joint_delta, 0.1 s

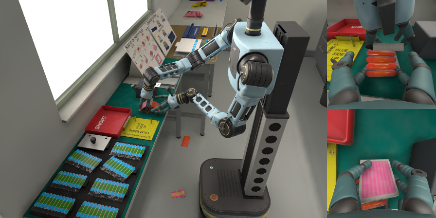R joints 47 5 -53 69 19 -94 134, 570 -77 832, 27 -19 -94, -3 -98 19, 40, tips 19 -28 131, 19 28 131, -19 28 131, -19 -29 131. L joints 8 1 -57 90 -53 -59 159, 496 -50 837, 92 -5 -39, -6 -100 -2, 112, tips 19 66 131, 19 -66 131, -19 -32 132, -19 33 132. Torso joints 712. Base. Camera 335 1083 1675, 9 -79 -60, -100 -8 -3

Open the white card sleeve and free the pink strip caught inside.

R503498504494505499498502t499498501i500500500m500492499r500506499 L495503498500496501505500t500500501i500500500m500513498r500488498 B500500500
